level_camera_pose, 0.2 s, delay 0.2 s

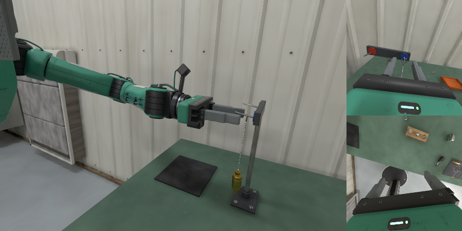R -184 -3 155, 0 100 0, -3 0 -100, 110. L 144 122 396, 88 0 -48, -48 0 -88, 44. Base. Camera 1217, 1 30 95, 100 -3 0
R454499289500600500497500400110 L536530349588500452452500412044 B500500500

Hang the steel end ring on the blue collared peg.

L524529356588500452452500412044
